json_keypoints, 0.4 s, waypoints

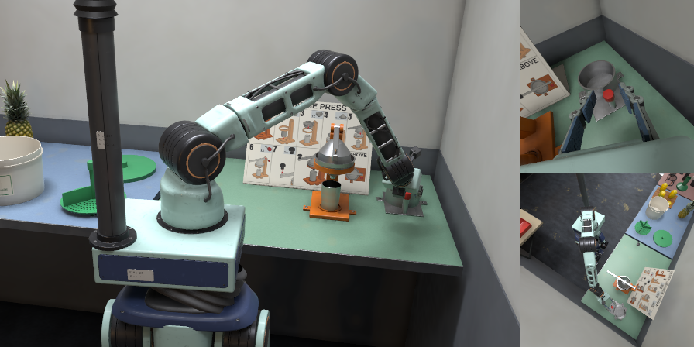R 559 -559 80, 76 -30 -58, -36 -93 1, 54. Base. Camera -994 -190 771, 92 5 -39, 7 -100 4
{"arm": {"points": [467.9, -523.5, 149.4, 572.3, -524.7, 79.7, 545.8, -593.4, 80.1]}, "base": [0.0, 0.0, 0.000]}

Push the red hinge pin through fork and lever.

{"arm": {"points": [469.6, -524.1, 146.7, 574.0, -525.7, 77.0, 547.3, -594.3, 77.5]}}
